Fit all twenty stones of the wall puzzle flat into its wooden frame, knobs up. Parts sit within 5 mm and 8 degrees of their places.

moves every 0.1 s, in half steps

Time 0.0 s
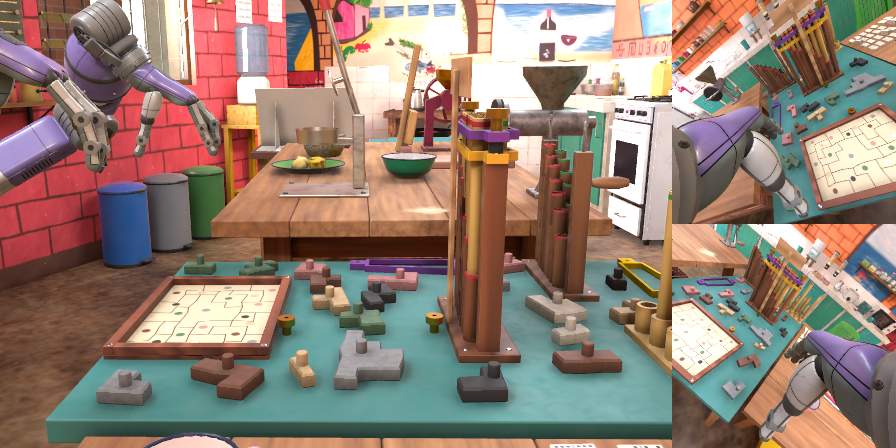C513 R427518417500600500599500515096t515488623i521606624m504606625r487607622e346508383 L435527522500600500401500485096t515512623i521394624m504394625r487393622e379518575

hold
R498494500 L498494500e506504496
R496480500e496482500 L498478500e512504488
R496462500e494464500 L496462500e514498480
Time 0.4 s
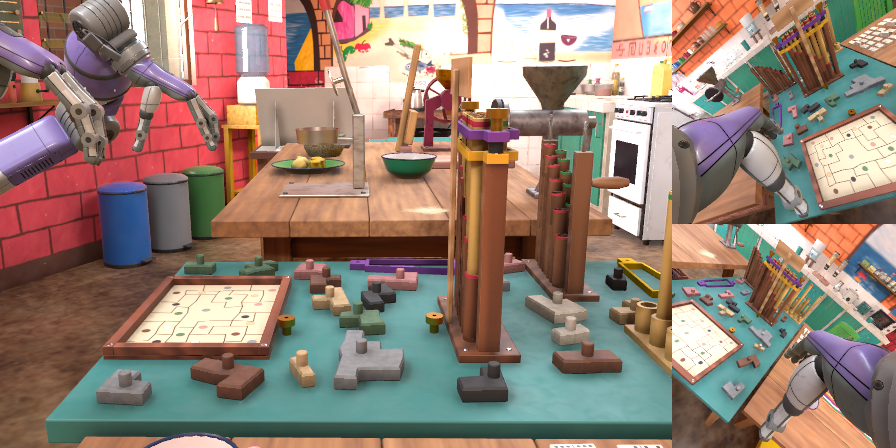C513 R426515417500600500599500515096t515488623i521606624m504606625r487607622e346506383 L435524522500600500401500485096t515512623i521394624m504394625r487393622e381519574

R496448498500500498500e494450502 L496448500500500498500e514486476
R498444500e494444504 L498446500e508478474
R500450500e496446504 L500452498e504474478
R502462500e496452502 L502462500e500472484
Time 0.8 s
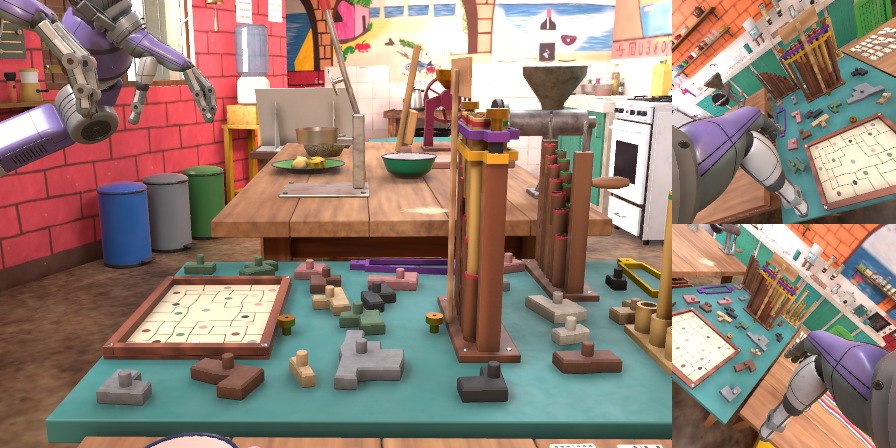C513 R426504417501600500599499515096t515488623i521606624m504606625r487607622e344495384 L434514522501600500401501485096t515512623i521394624m504394625r487393622e382515569

R504462500e496454502 L502462500e496468488
R504462500e498454502 L502460500e496464490
R502470500e498458500 L504470500500500502500e496470494
R504484500500500502500e500470496 L504486500e496480498
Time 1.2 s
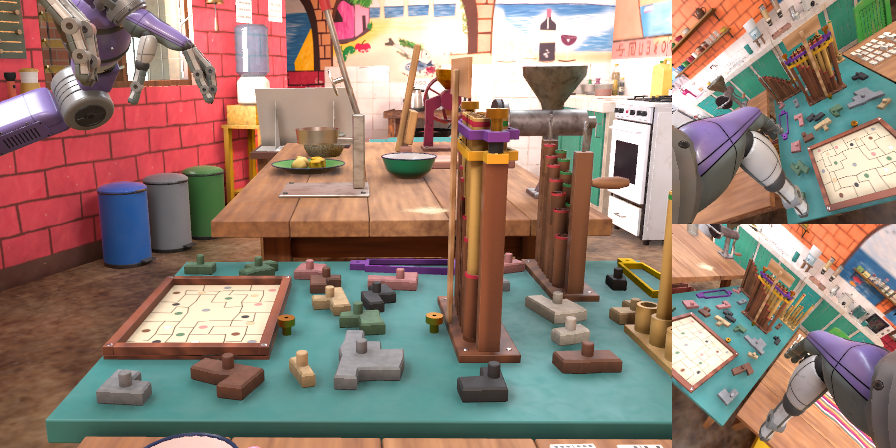C513 R426497417501600500599499515096t515488623i521606624m504606625r487607622e343485385 L435506522500600500401500485096t515512623i521394624m504394625r487393622e382508567

R504498500 L504500500
hold
hold
L498496500
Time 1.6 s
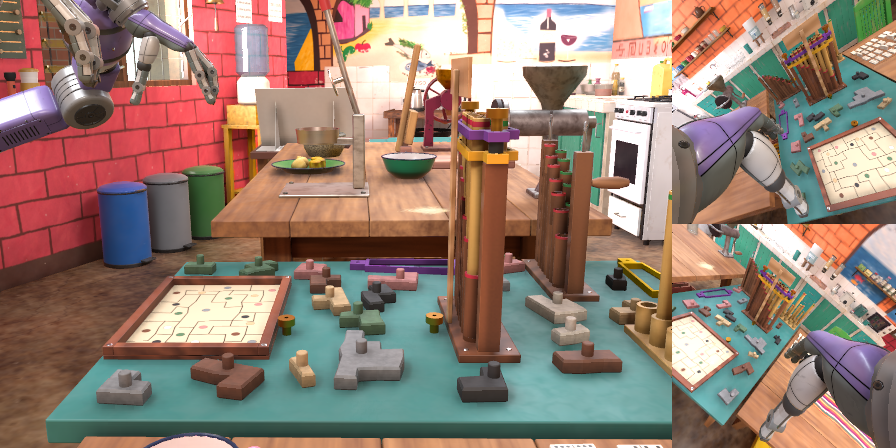C513 R427497417500600500599500515096t515488623i521606624m504606625r487607622e344484384 L435506522500600500401500485096t515512623i521394624m504394625r487393622e382507567

hold
B503502501
B510508503
B520515506
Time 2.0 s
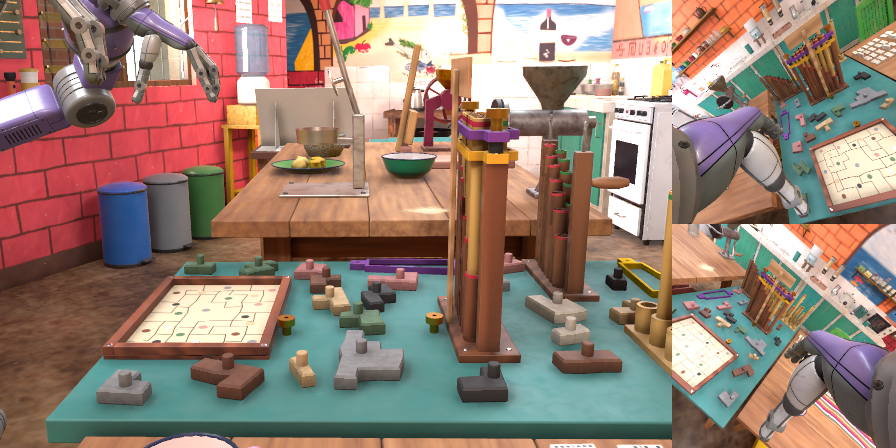C513 R429496419500600500599500515096t515488623i521606624m504606625r487607622e346484386 L437506525500600500401500485096t515512623i521394624m504394625r487393622e383507569

B530522509
B537528512
B542533514
B545535514
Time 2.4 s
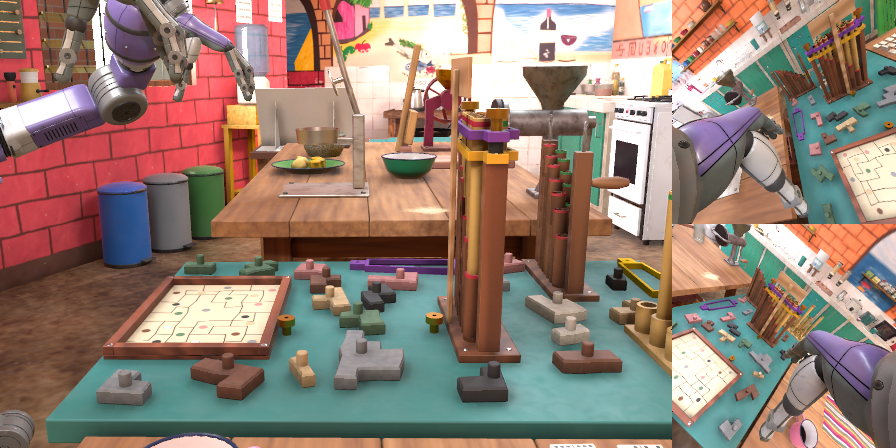C513 R443496436500600500598500518096t515488623i521606624m504606625r487607622e362484401 L448506542500600500402500482096t515512623i521394624m504394625r487393622e393507585

B544534514
B541531513
B535526511
B528521509
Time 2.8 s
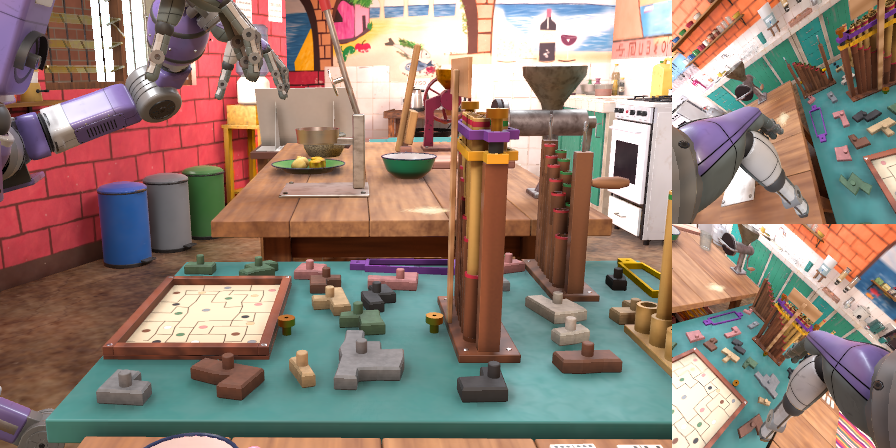C513 R462496460500600500597500523096t515488623i521606624m504606625r487607622e380484419 L463506566500600500403500478096t515512623i521394624m504394625r487393622e404507605

B519514506
B508507503
hold
hold
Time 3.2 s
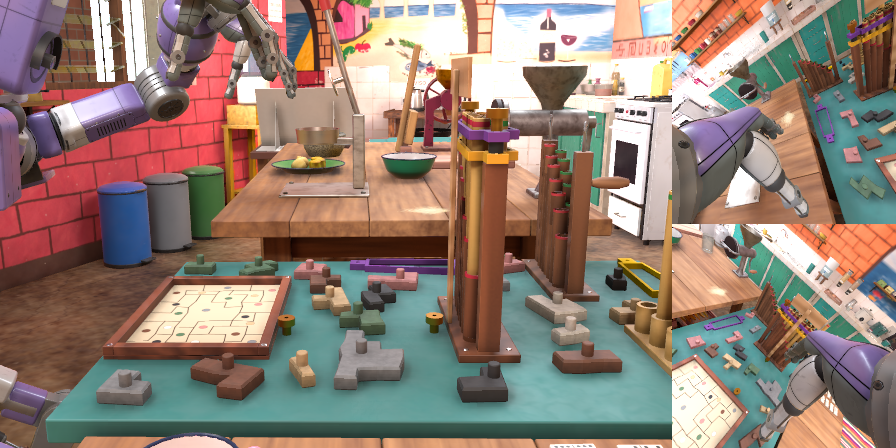C513 R465496464500600500597500523096t515488623i521606624m504606625r487607622e386484425 L464506570500600500403500477096t515512623i521394624m504394625r487393622e407507611

hold
hold
hold
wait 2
Ri499500500m500496500
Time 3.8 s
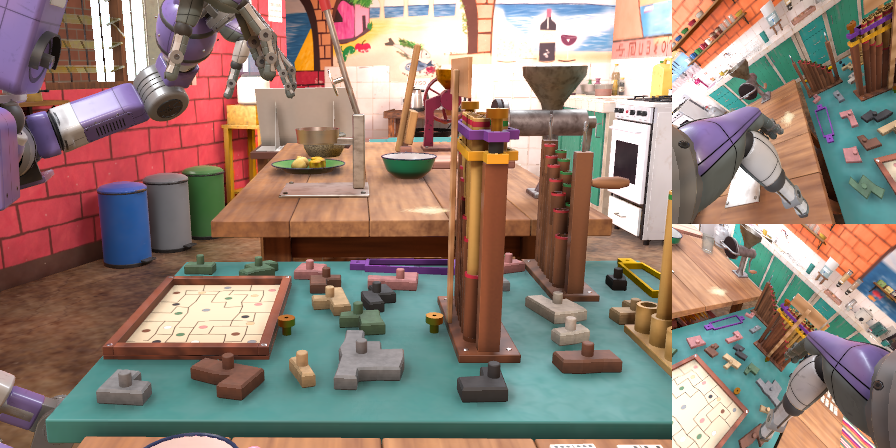C513 R465496464500600500597500523096t515488623i521606624m504606625r487607622e385484425 L465506570500600500403500477096t515512623i521394624m504394625r487393622e407507610

Ri497500500m500476497r500484501
Ri496500500m501449480r500456492
Ri495500500m502444456r502437465
Rm502464456r503450448
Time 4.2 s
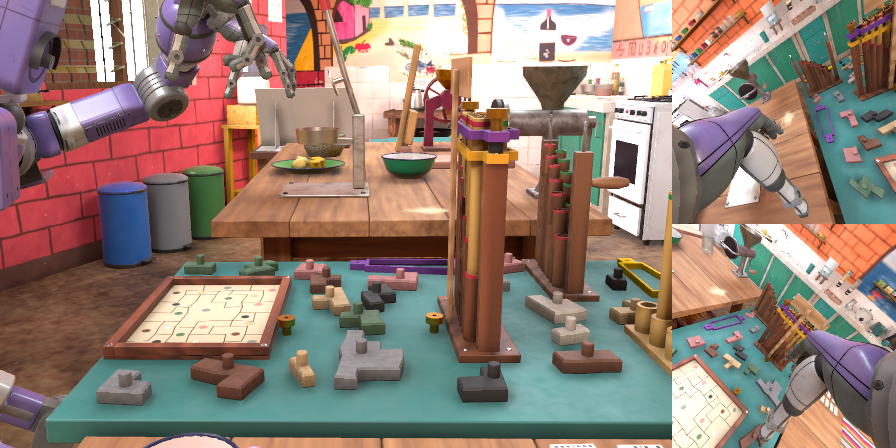C513 R465496464500600500597500523078t515488623i517605624m505557607r488563613e385484425 L465506570500600500403500477096t515512623i521394624m504394625r487393622e407507611

Rm501486471r503476456
hold
Rm500499495r500499493
Rt500501500i500496501r500501496
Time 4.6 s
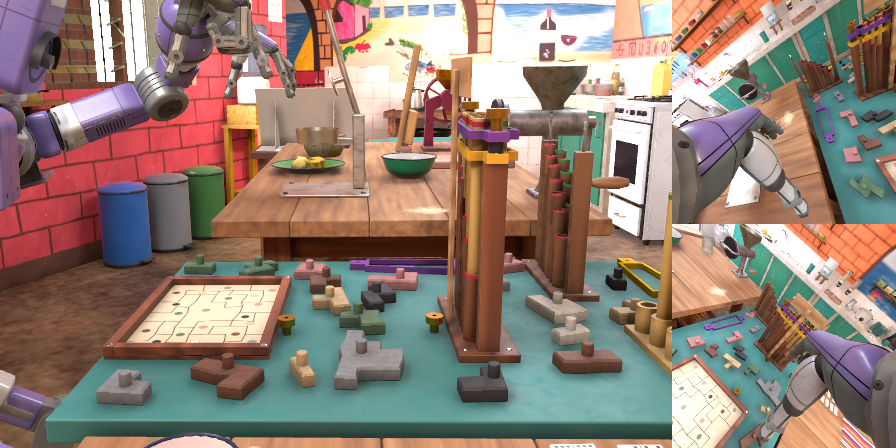C513 R465496464500600500597500523072t515488623i515605624m506544577r490539569e385484425 L465506570500600500403500477096t515512623i521394624m504394625r487393622e407507611

R496510512500492500500t500506502i500488502
R490524528500482500500t500512501i500483501r500501498
R484542550500470500500t500515501i500486501
R480558570500458500500t500512500i500489500
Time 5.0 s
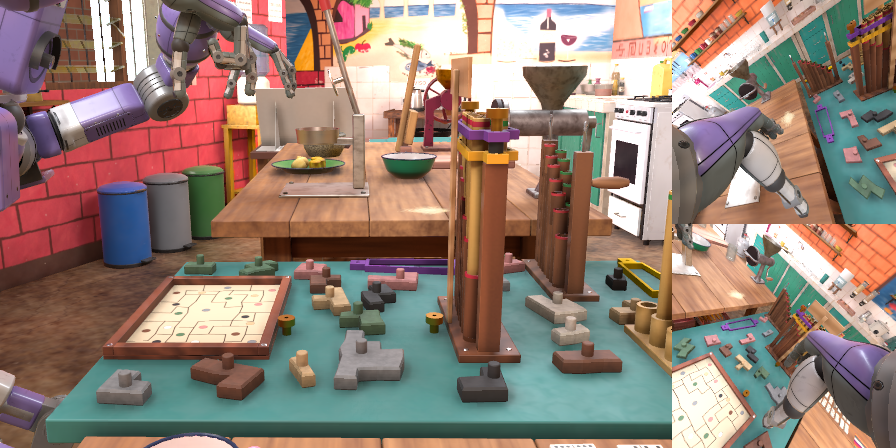C513 R462503472500600500592500539050t515501625i515588625m506544575r490540566e386487423 L465506570500600500403500477096t515512623i521394624m504394625r487393622e407507611

R476568582500450500500t500510500i500488500
R471574588502446500500t500512500i500489500
R471572588502446500500t500512500i500489500
R471574590500446500500t500510500i500488500
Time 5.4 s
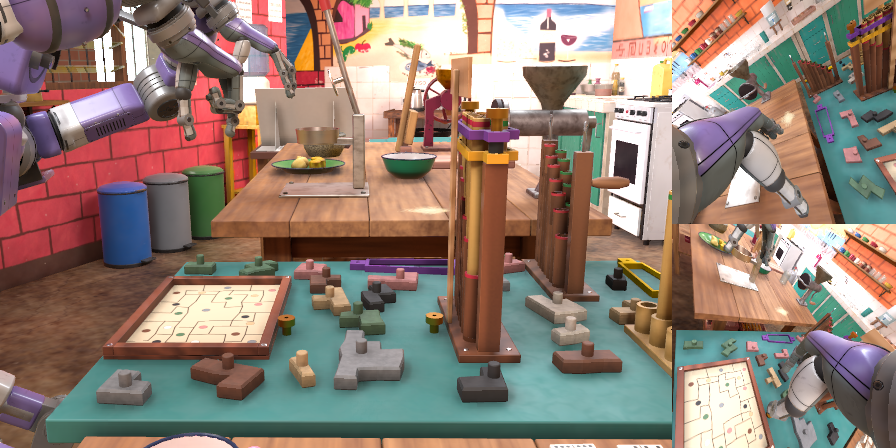C513 R456518490500600499571500571030t515514625i515575626m506544575r490540566e390492421 L465506570500600500403500477096t515512623i521394624m504394625r487393622e407507611

R471572588502446500500t500509500i500495500
R471576590502444502500t500509500i500494500
R471574590502446502500t500499500
R473574590502446500500t500509498i501486497m500500498r500500498
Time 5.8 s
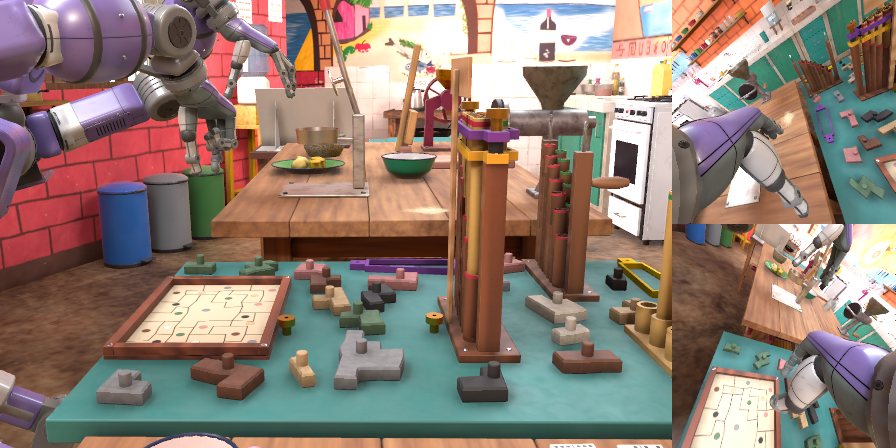C513 R451532507500600499542501591019t515522625i515569626m506544575r490540566e399492426 L465506570500600500403500477096t515512623i521394624m504394625r487393622e407507610

R473572588502446500500t500503500i500499500m500500499r500500499
R471576590502444500500t500505500
R471574590500446500500t500504500i500499500
R471574590500446500500t500501500i499502500m500500501r500500501
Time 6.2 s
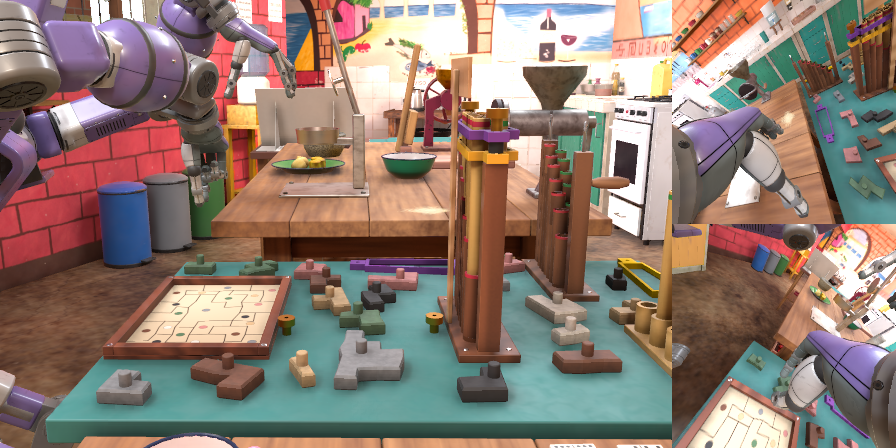C513 R443549527500600499499501600012t515527624i516564625m506544574r490540565e412492436 L465506570500600500403500477096t515512623i521394624m504394625r487393622e407507610

R473574592502446500500
R473576590502446500500e584548583
R475572584502450500500e578568574
R476568574502454500500e566572572
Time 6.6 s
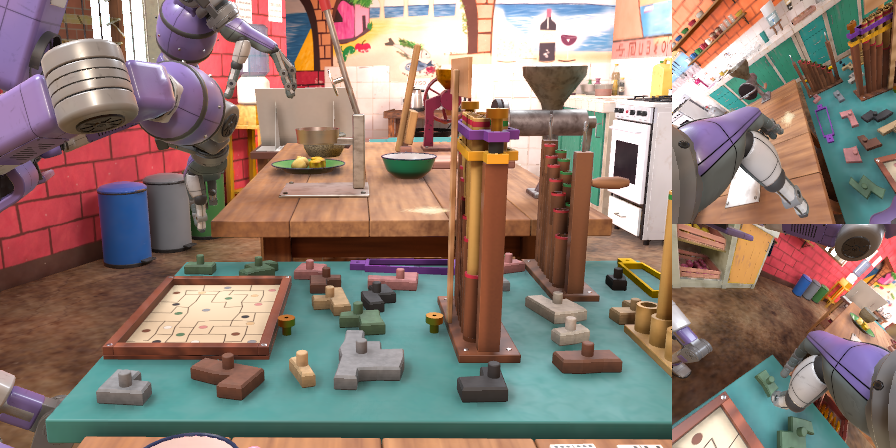C513 R437565546500600500461500592014t515527624i515566625m506544574r490540566e428501453 L465506570500600500403500477096t515512623i521394624m504394625r487393622e407507611

R482558556502464500500e548564558
R488546536500478500500e530550538
R494530518e514526518
R498514506500498500500e504506508
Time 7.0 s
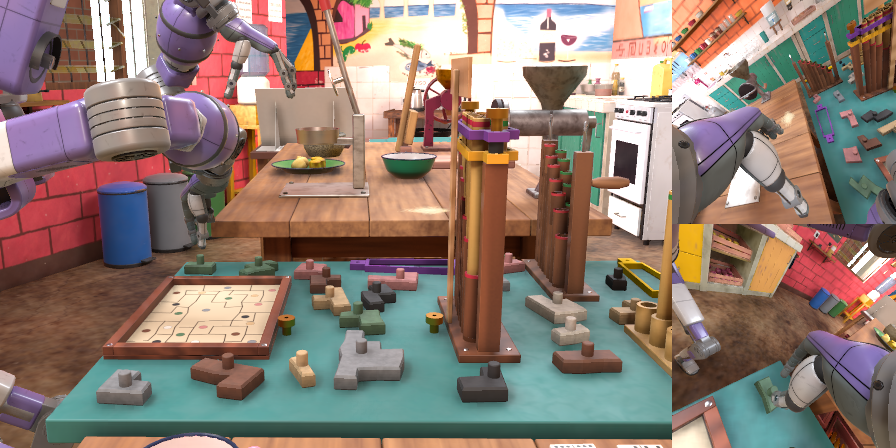C513 R435573552500600500449500586014t515527624i515567625m506544574r490540566e435512463 L465506570500600500403500477096t515512623i521394624m504394625r487393622e407507610

hold
hold
R502508498
R502520498
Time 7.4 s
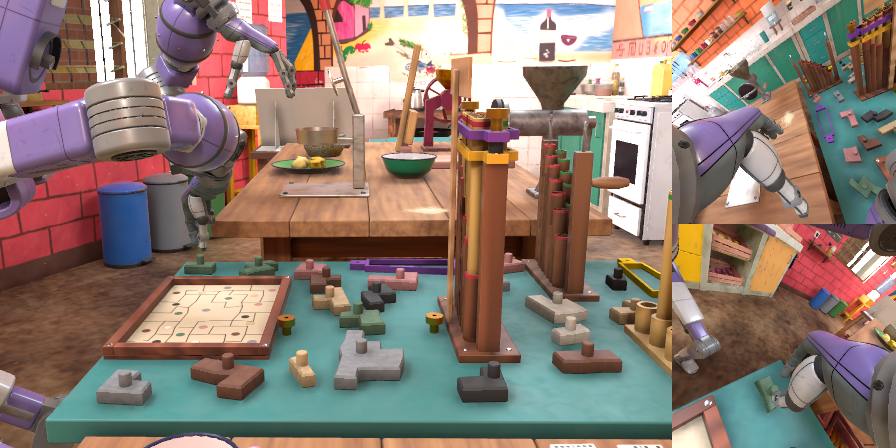C513 R435574552500600500449500586014t515527624i515566625m506544574r490540566e435512463 L465506570500600500403500477096t515512623i521394624m504394625r487393622e407507611

R502526498
R502528500
R500524500
R500518500
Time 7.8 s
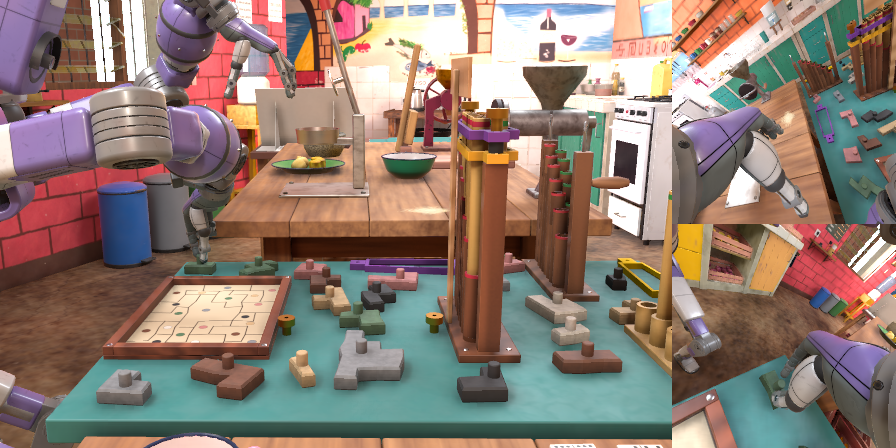C513 R436579552500600500449500586014t515527624i515566625m506544574r490540566e436514463 L465506570500600500403500477096t515512623i521394624m504394625r487393622e407507610

hold
R500502500
hold
Rt500505500i500496500
hold
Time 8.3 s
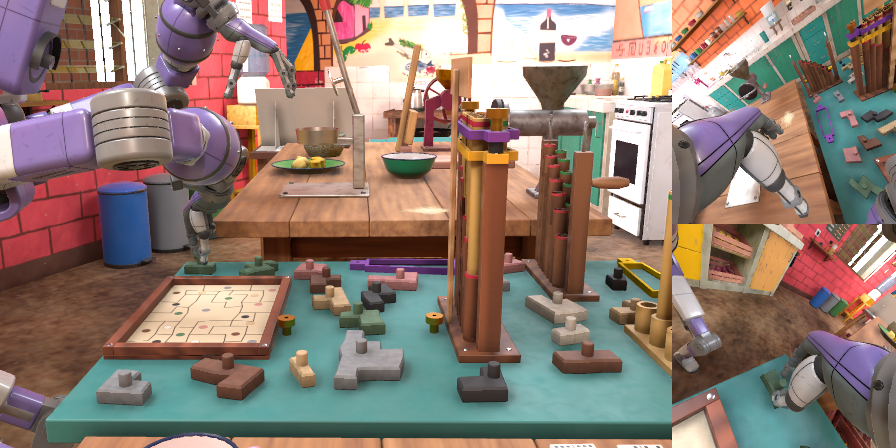C513 R436580552500600500449500586011t515528624i515565625m506544574r490540566e436515463 L465506570500600500403500477096t515512623i521394624m504394625r487393622e407507610

Ri500496500
Rt500504500i501495500
Rt500504500
Ri501495500
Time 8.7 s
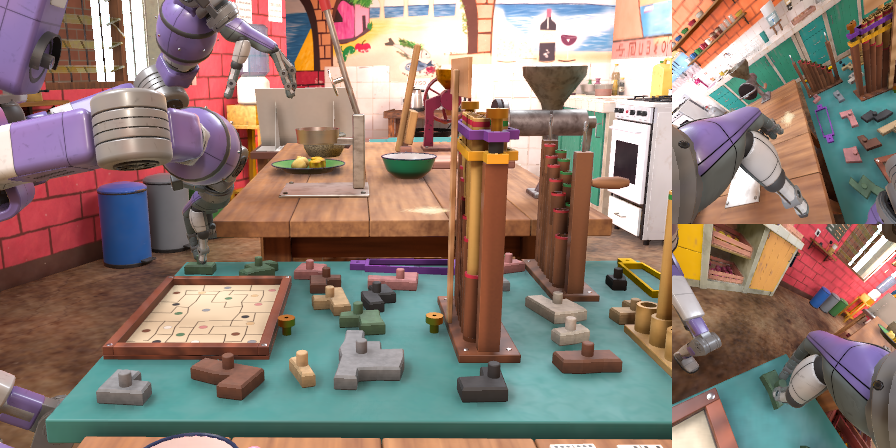C513 R436580552500600500449500586004t515533624i516560626m506544574r490540566e436515463 L465506570500600500403500477096t515512623i521394624m504394625r487393622e407507610

Rt500499500i500497500
Rt500504499i500495499m500500499r500500499
Rt501509497i501491497m500500497r500500497
Rt501514496i502489496
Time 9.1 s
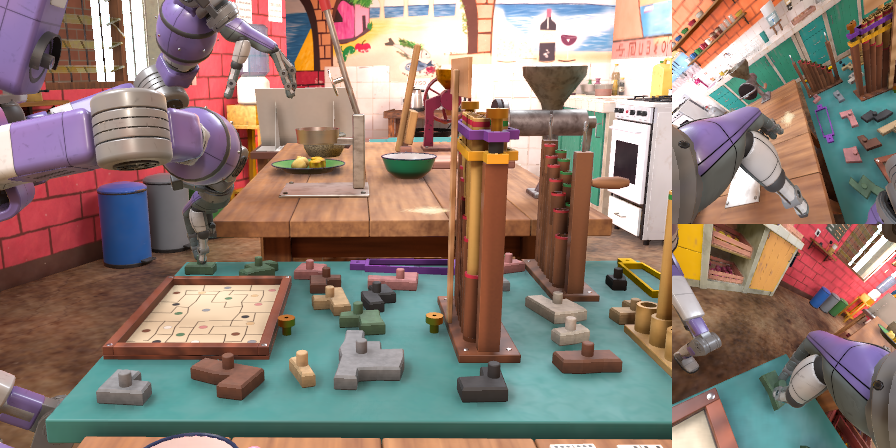C513 R436580552500600500449500586003t515533624i516558625m506544573r490540564e436515463 L465506570500600500403500477096t515512623i521394624m504394625r487393622e407507610

Ri502489496m500500497r500500497
Rt501514496i502488496m500500497r500500497
Rm500500497r500500497
Rm500500497r500500497
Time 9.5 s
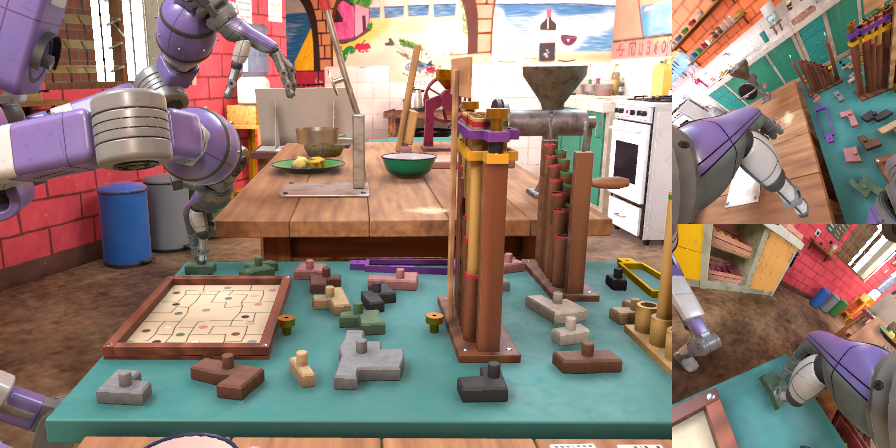C513 R436580552500600500449500586002t515534624i516558625m506544569r490540561e436515463 L465506570500600500403500477096t515512623i521394624m504394625r487393622e407507610

Rm500500497r500500497
R500488500
R500466500m500500497r500501498
R500444488500506500500
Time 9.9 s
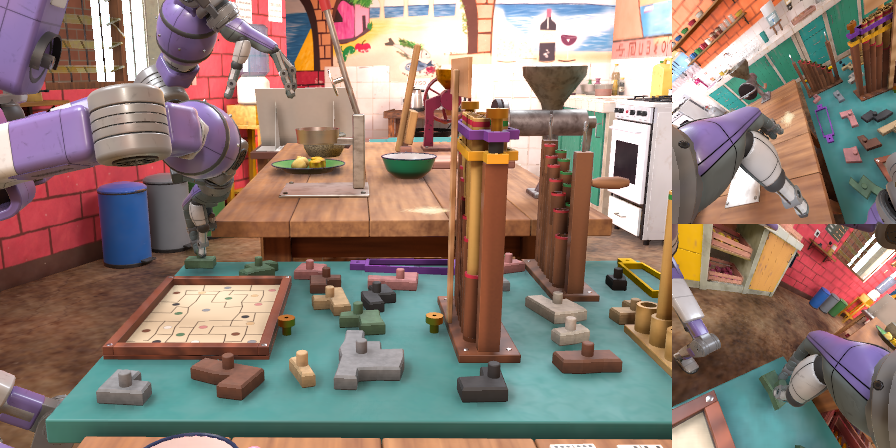C513 R436577552500600500449500586002t515535624i516558626m506544567r490540558e436513463 L465506570500600500403500477096t515512623i521394624m504394625r487393622e407507610

R502430468500518500500
R506438440500532500500m500500497r500501499
R509466416500546500500
R511490400500554500500
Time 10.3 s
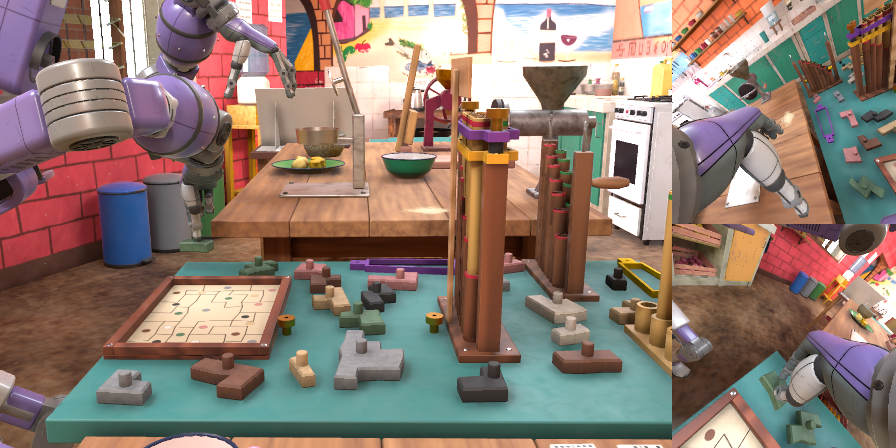C513 R437566538500600500474500596002t515535624i516559626m506544563r490542557e428506448 L465506570500600500403500477096t515512623i521394624m504394625r487393622e407507611

R511498398500556500500m500501499r499501499
R511498398500558502500
R509498400500556502500
R509500400500556500500
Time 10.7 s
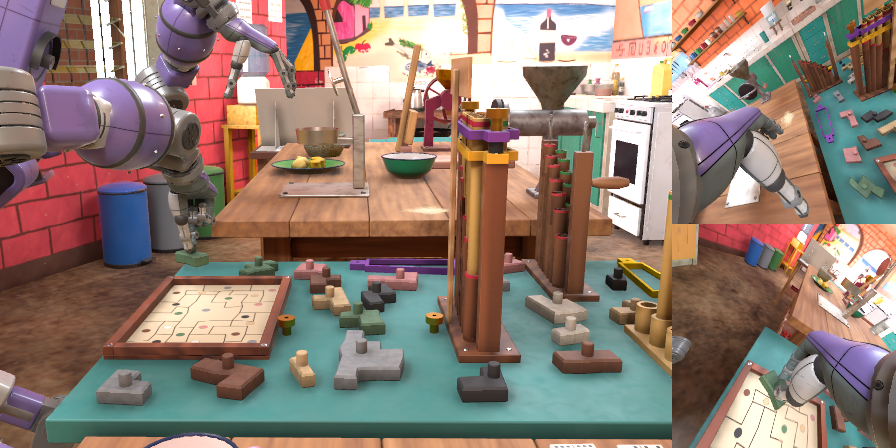C513 R440566516500600501516499599002t515535624i516559626m506545562r489543556e411508427 L465506571500600500403500477096t515512623i521394624m504394625r487393622e407507611

R509500398498558500500
R511500400498556500500
R511500396498556500500
R511500398498556502500
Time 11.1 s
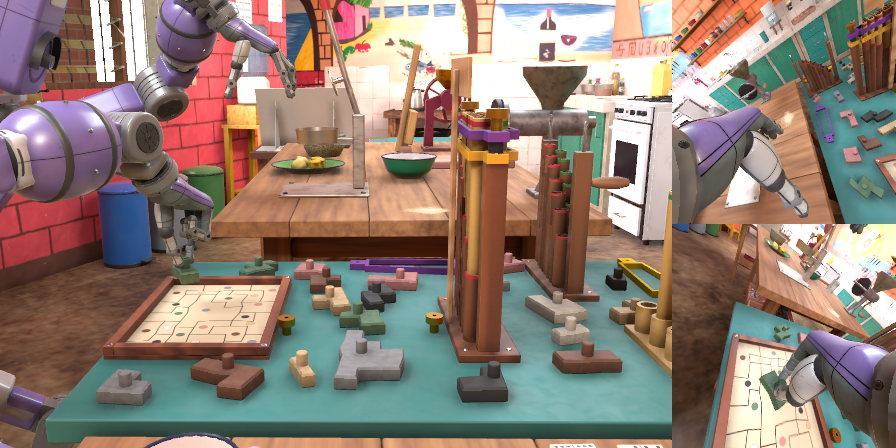C513 R442566495500600501554499584002t515535624i516559626m506545562r489543556e392522412 L465506570500600500403500477096t515512623i521394624m504394625r487393622e407507611

R511498398498556502500
R511504402498554500500e436574486
R509512412496548500500
R506522434496536502500
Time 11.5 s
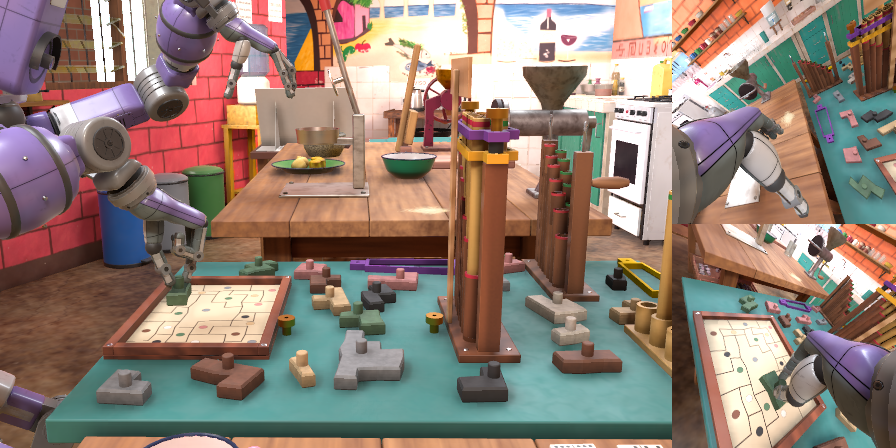C513 R444568476500600501581499558002t515535624i516559626m506545562r489543556e378539408 L465506570500600500403500477096t515512623i521394624m504394625r487393622e407507611

R504532466498518500500
R502530488498506500500
hold
Rt503512496
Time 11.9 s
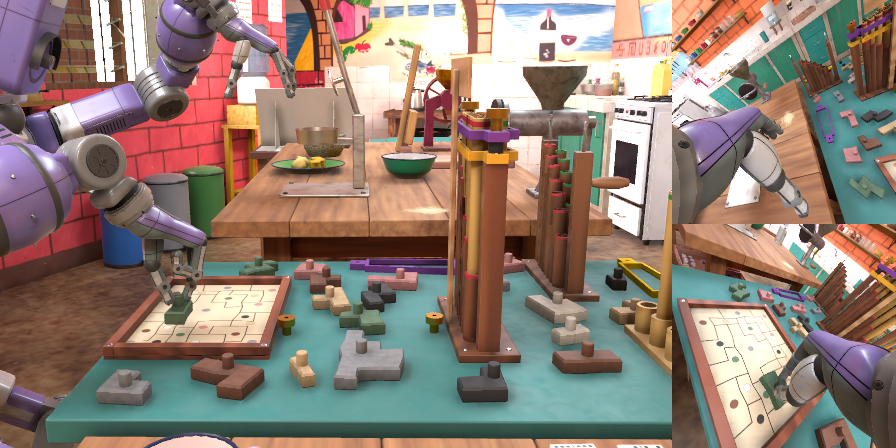C513 R445572473500600501584500554002t515535624i516559626m506545562r489543556e374543408 L465506570500600500403500477096t515512623i521394624m504394625r487393622e407507610

hold
R500500500
R500502500500500502500
R500504500502500504500
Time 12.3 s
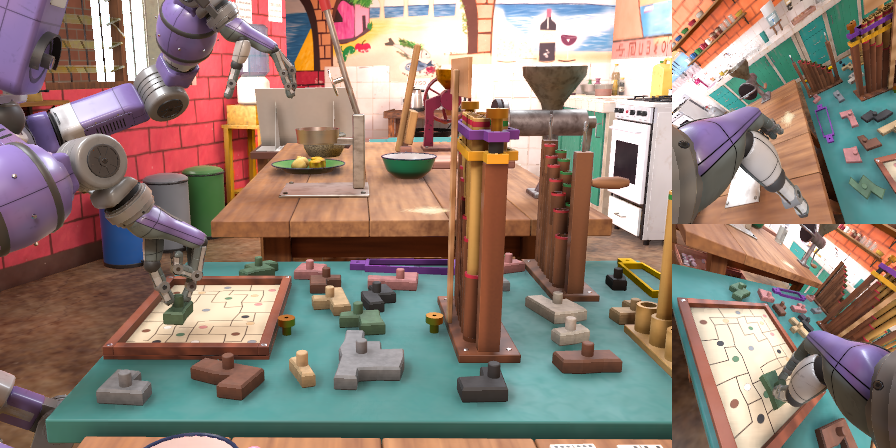C513 R445573473499600500584500554002t516535624i516559626m506545562r489543556e374543408 L465506570500600500403500477096t515512623i521394624m504394625r487393622e407507610

R500506500502500506500
R500508500
R500510500
R500512500
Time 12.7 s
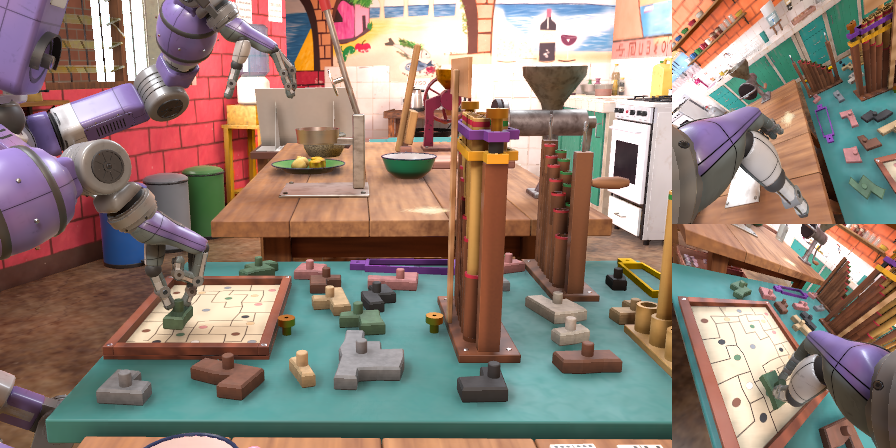C513 R445574473497600501584502554002t516535624i516559626m506545562r489543556e375543408 L465506570500600500403500477096t515512623i521394624m504394625r487393622e407507610

R500512500
R500512500
R500510500
R500510500
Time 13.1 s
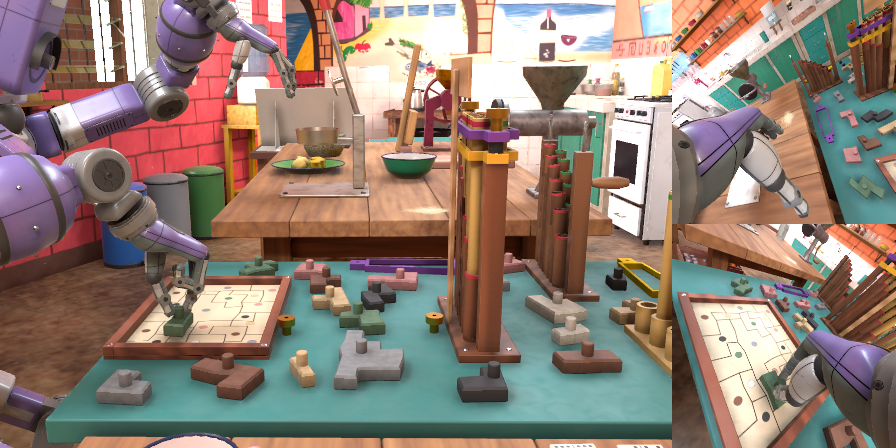C513 R445577473497600501584502554002t516535624i516559626m506545562r489543556e374543408 L465506570500600500403500477096t515512623i521394624m504394625r487393622e407507610

R500512500
R500510500
hold
hold
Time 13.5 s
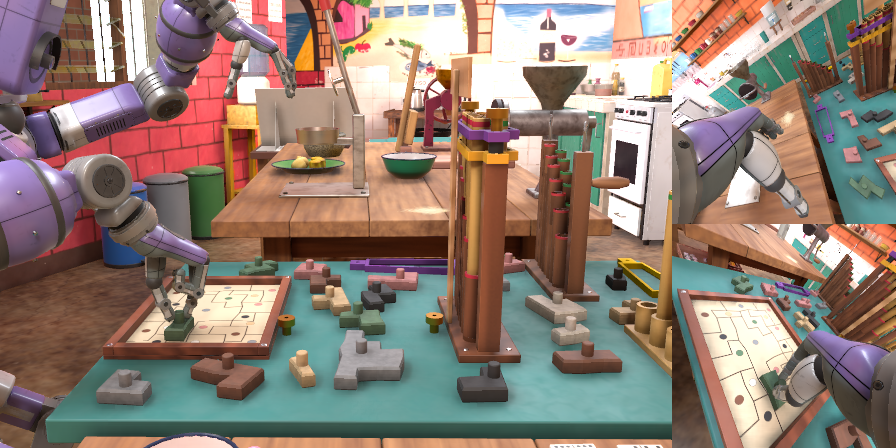C513 R445579473497600501584502554002t516534624i516558626m506545562r489543556e374544408 L465506570500600500403500477096t515512623i521394624m504394625r487393622e407507610

R500502500t500507498i501492498
Rt500501500i500499500
Rt500499500i500501500
Rt500499500i500502500
Rt500498500i500502500
Rt500498500i499503500
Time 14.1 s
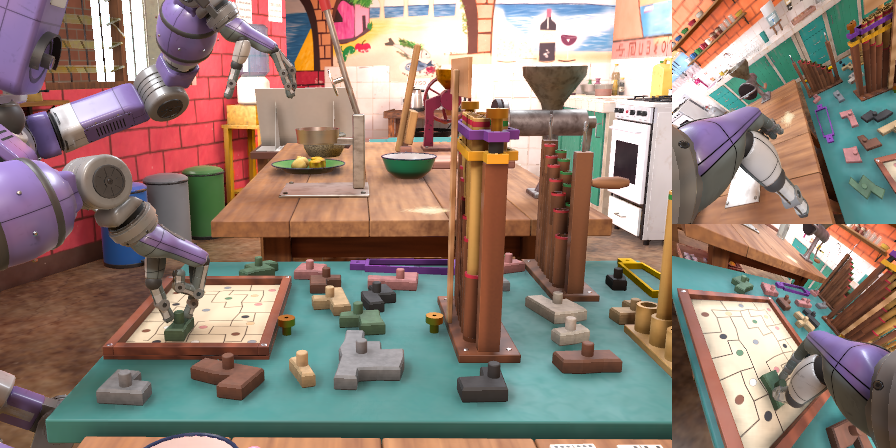C513 R445579473497600501584502554006t516532625i516561626m506545562r489543556e374544408 L465506570500600500403500477096t515512623i521394624m504394625r487393622e407507610

Rt500497500
Rt500499500i499503500m500499503r500499503
Rm500500504r501498506
Rm500499505r501497507
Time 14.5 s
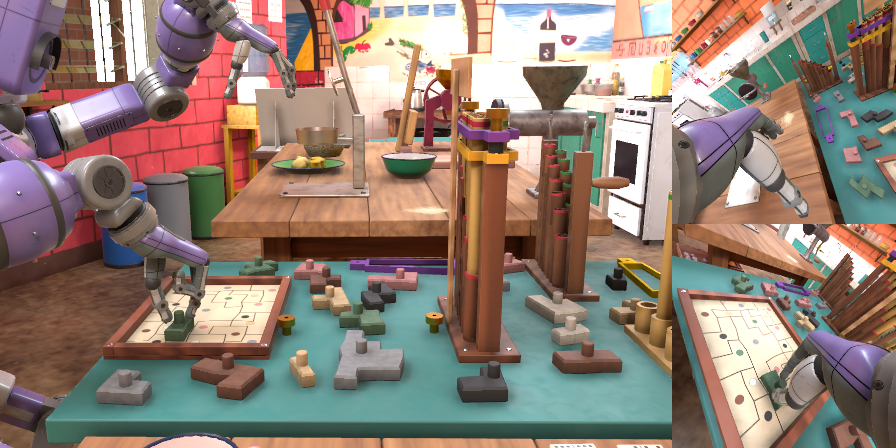C513 R445579473497600501584502554009t516530625i515564626m506545565r489542559e374544408 L465506570500600500403500477096t515512623i521394624m504394625r487393622e407507610

Rt499500500m500499507r500499506
Rm500499506r500500504
Rm500501504r500500503
Rm500500502
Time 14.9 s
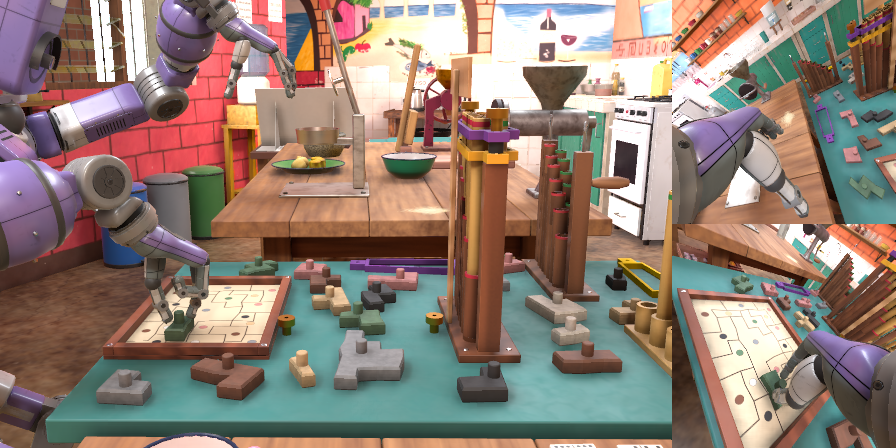C513 R445579473497600501584502554009t515530625i515564626m507544572r490540565e374544408 L465506570500600500403500477096t515512623i521394624m504394625r487393622e407507610

Rm500500502
R502490500
R504470496m500500502
R520456486t500496500i500503500
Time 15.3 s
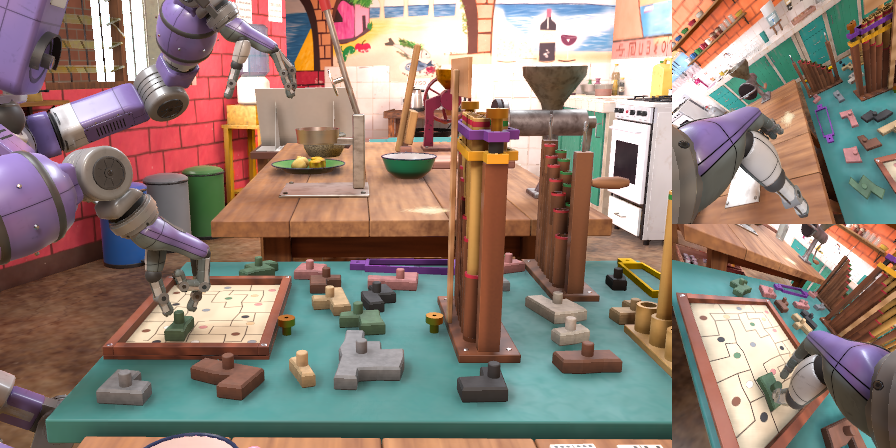C513 R445575472497600501584502554009t515530625i515564626m507544574r490540566e374543408 L465506570500600500403500477096t515512623i521394624m504394625r487393622e407507610

R552458462500498498500
R582470440500494498500
R598486427500492498500
R602496423498494498500
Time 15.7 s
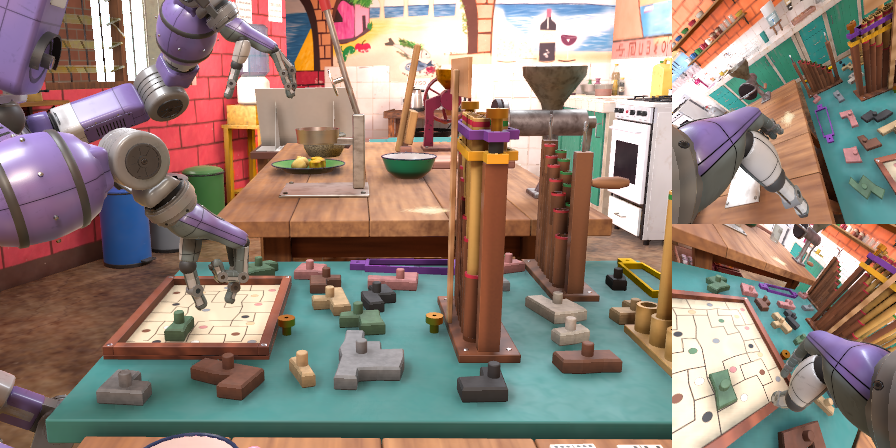C513 R463570460498600501582501558014t515526625i515567626m507544574r490540566e381536408 L465506570500600500403500477096t515512623i521394624m504394625r487393622e407507610

R604500421498494498500
R600502425498494496500
R590504433498494496500
R578510442
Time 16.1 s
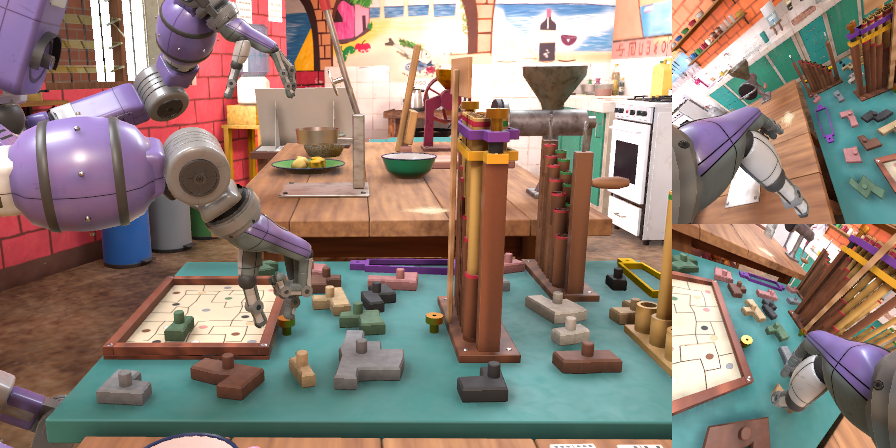C513 R482570447499600501579501561014t515526625i515567626m507544574r490540566e393524412 L465506570500600500403500477096t515512623i521394624m504394625r487393622e407507610

R556518458498498498500
R532520474500498498500
R512512490
R504504498
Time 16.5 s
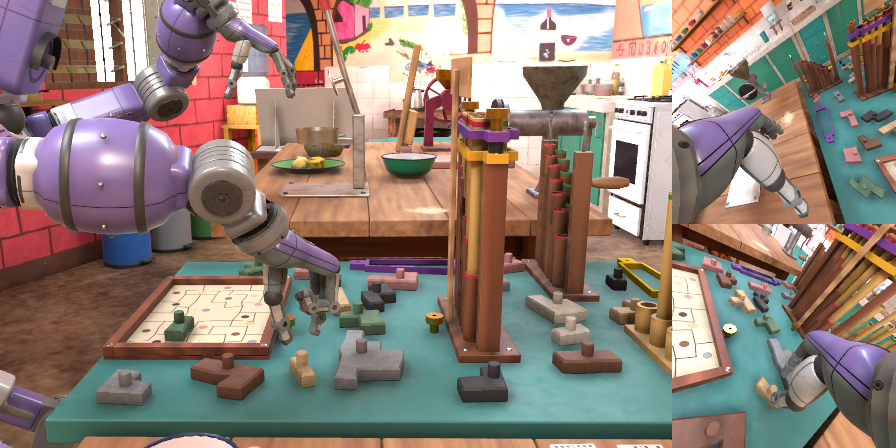C513 R490573441500600501578500562014t515526625i515567626m507544574r490540566e400520416 L465506570500600500403500477096t515512623i521394624m504394625r487393622e407507610

hold
hold
R500510500
R500520500
